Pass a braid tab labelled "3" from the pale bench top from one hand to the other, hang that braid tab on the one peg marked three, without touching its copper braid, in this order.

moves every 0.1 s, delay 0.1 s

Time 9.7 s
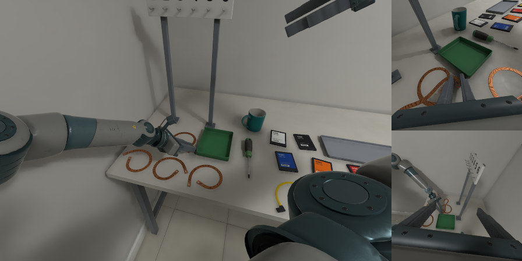C540 R562521389423556531533494594128e644527302 L497638387559568543558500419020e419546297

L500502499
L500502499
L500502499
L500499499
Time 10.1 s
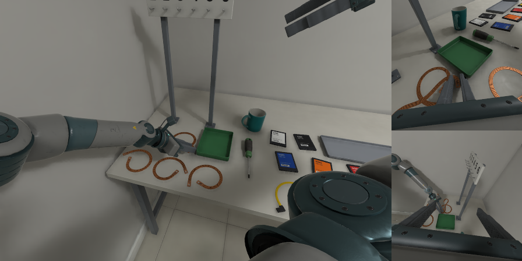C540 R562521389423556531533494594128e644527302 L497639387559568543558500419020e420547297

hold
hold
hold
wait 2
L500499499500500500480
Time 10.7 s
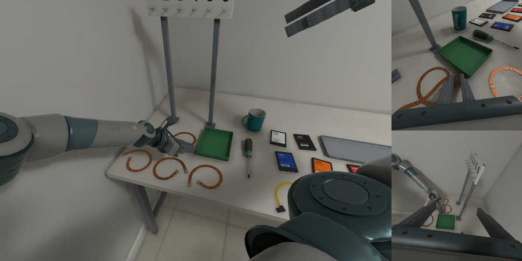C540 R562521389423555531533494594128e644527302 L497639387559568543558500419020e420547297

hold
hold
hold
hold
hold
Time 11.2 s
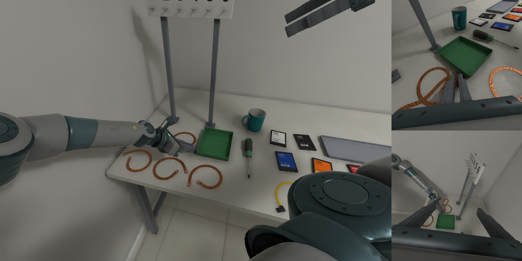C540 R562521389423556531533494594128e644527302 L497639387559568543558500419012e420547297

hold
hold
L500498498
L500498497
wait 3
R499499498500500500460 L499496499500500499500
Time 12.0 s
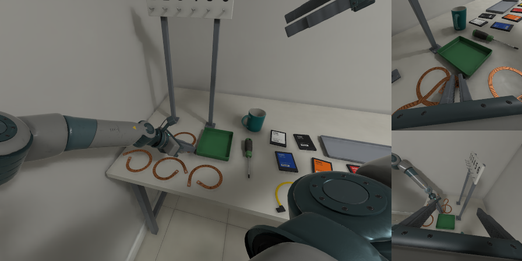C540 R562521389423556531533494594128e644527302 L497639387559568543558500419012e419547297

R492498496502498500460 L498485499498498498500
R484498493504496500460 L497471499495496496500
R473497488507493500460 L495451499489492494500
R466497485508491499460 L494437499484488491500
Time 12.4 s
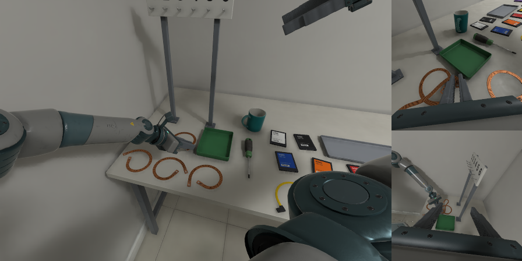C540 R559521388422555530531491595085e644528302 L497633387560568542561496421012e419544296

R465497484508491499460 L493432500479485488500e502456492
R468498486508492500500 L494435499477483486500e499467493
R472499487507493500500 L493441499475482485500e497477493
R474499488506493500500 L493444500475481485500e497482494
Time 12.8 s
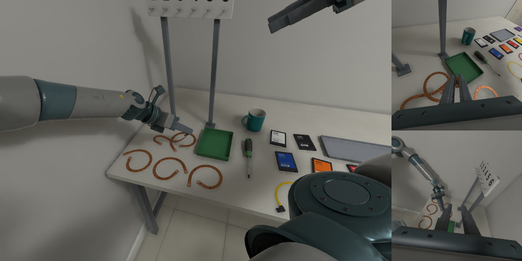C540 R548521384420553527521482596030e643530306 L494612387562569537571470437012e419529294

R476499488506493500500 L493446500475481485500e500483495
R477498489505493500500 L494448499475481485500e500486496
R478499489505494500500 L495449499475481485500e501487496
R479499489505494500500 L495450499475481485500e502489497
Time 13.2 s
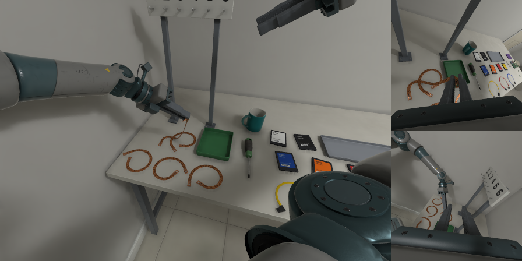C540 R540521381418551525514476596030e642531309 L492594388567568531574442466012e418522291

R478500488505495500500 L494451500475481485500e505488497
R478499489505494500500 L494451500475481485500e506488498
R478499489505495500500 L494451499475481485500e503491498
R477500490505494500500 L495451498475481485500e500493497
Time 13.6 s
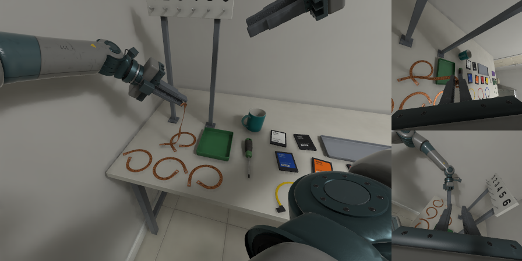C540 R533521377416550522508471595030e641532312 L490578388572564527566425502012e418517290

R476501490505495500500 L495453497475481485500e501492497
R474502490505494500500 L495455496475481485500
R473503490505495500500 L496456495475481485500
R471505491505495500500 L497458493475482485500
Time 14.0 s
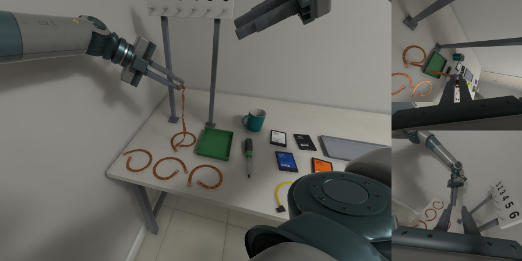C540 R525522375415549520502465594030e639533317 L488563388576559525548421538012e418513288

R468506492505495500500 L498461491475481485500
R464509493504495500500 L499465488475481485500
R459513495504495500500 L501470483475481485500
R455516496504496500500 L502475479476482485500
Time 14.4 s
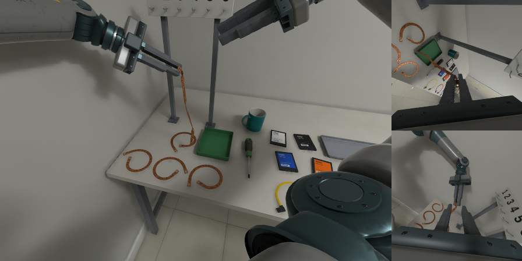C540 R514525373414549517496460592030e636535324 L488550385580553527523431568012e416506284

R456517498504497500500 L503480478478484487500e490477482
R460515498503497500500 L503485480481486489500e492480484
R469511498 L503488484485489491500e496484488
R478508499 L503491488489492493500
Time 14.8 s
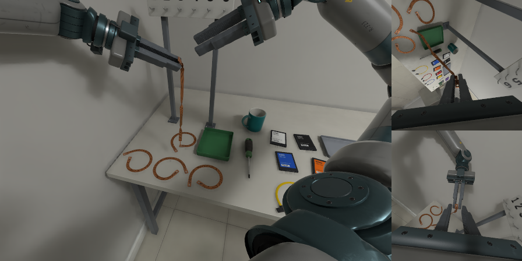C540 R500531372414548516492457590030e627543339 L489544379583548530499449586012e412498278

R487504499501500500500 L501494492493495496500
R493501498
hold
hold
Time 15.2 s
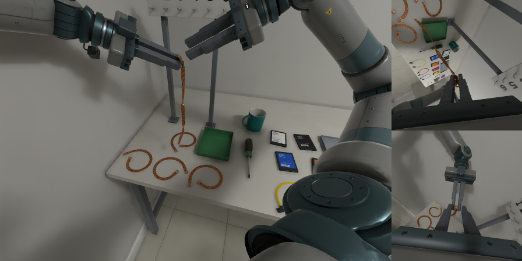C540 R495532372414548516492456589030e619552349 L490543376583546531491456589012e411495274

L500499498
hold
hold
hold
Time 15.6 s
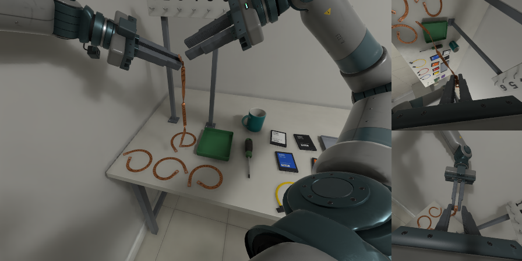C540 R495532372414548516492456589030e618553349 L490543376583546531491456589012e411495274

R500498497
hold
R500498497
hold
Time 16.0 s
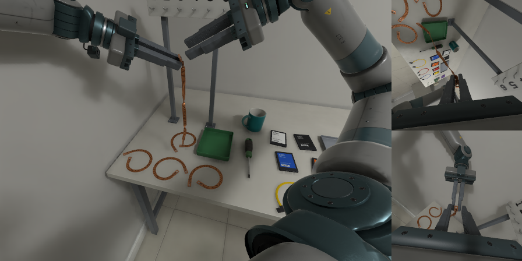C540 R495532372414548516492456589030e618553349 L490543376583546531492456589012e411495274

hold
R500499498
hold
hold
